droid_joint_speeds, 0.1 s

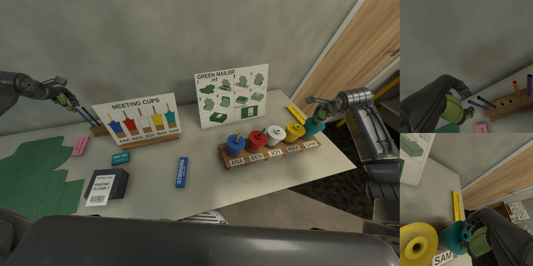R joints 35 52 -17 82 30 -78 20, 540 -529 156, -10 -20 -97, 93 -37 -2, 22, tips 14 28 124, 24 64 125, 6 66 125, -11 43 56, -22 42 51. L joints 77 75 -80 66 76 -50 20, 531 616 199, 1 1 -100, -91 -40 -1, 24, tips 15 -27 124, 23 -66 126, 6 -66 125, -10 -40 66, -21 -39 60. Torso joints 473. Base. Head 3 54. Camera 96 4 632, 59 3 -81, 5 -100 0

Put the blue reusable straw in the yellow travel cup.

[-0.06, 0.00, 0.01, 0.01, -0.01, 0.04, 0.02, 0.93, 0.000, 0.000, 0.000, 0.000, 0.000, 0.000, 0.000, 0.000, 0.000, 0.000, 0.000, 0.000, 0.000, 0.000, 0.000, 0.16, -0.02, -0.39, -0.05, 0.11, 0.20, 0.03, 0.75, 0.000, 0.000, 0.000, 0.000, 0.000, 0.000, 0.000, 0.000, 0.000, 0.000, 0.000, 0.000, 0.000, 0.000, 0.000, -0.005, 0.000, 0.000, 0.00, 0.00, 0.00]
